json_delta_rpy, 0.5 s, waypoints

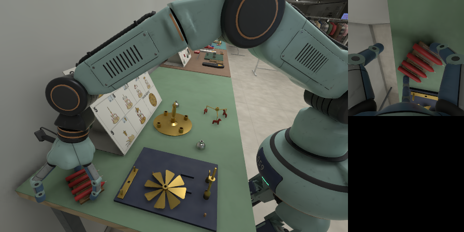R 669 137 26, 19 18 -97, -70 -67 -26, 109, tips 0 -61 147, 55 32 146, -55 32 147. Base. Camera 440 390 423, -5 -84 -55, -100 1 8

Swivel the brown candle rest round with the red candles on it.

{"arm": {"position": {"x": 5.0, "y": 1.0, "z": -1.4}, "rotation": {"roll": 0.0, "pitch": -0.2, "yaw": -6.7}, "grip": 0.74, "thumb": {"thumb_x": 0.0, "thumb_y": -0.3, "thumb_z": -0.1}, "index": {"index_x": -3.4, "index_y": -0.6, "index_z": 0.4}, "middle": {"middle_x": 3.7, "middle_y": -0.5, "middle_z": -0.1}}, "base": {"forward": -0.1, "left": -0.1, "turn_left": 0.0}}
